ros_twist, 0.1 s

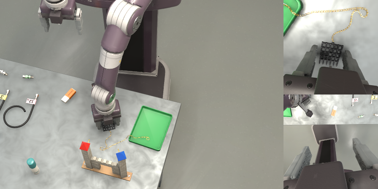R 335 -139 1183, 0 0 -100, 0 -100 0, 94. L 470 -7 813, 0 0 -100, 33 -95 0, 59. Camera 1197 205 2358, -48 -6 -87, -11 99 -1

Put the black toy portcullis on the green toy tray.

right_twist: {linear: {x: 0.000, y: 0.000, z: 0.000}, angular: {x: 0.00, y: 0.00, z: 0.00}}
right_gripper: {position: 0.094}
left_twist: {linear: {x: 0.000, y: 0.000, z: 0.000}, angular: {x: 0.00, y: -0.03, z: 0.00}}
left_gripper: {position: 0.059}
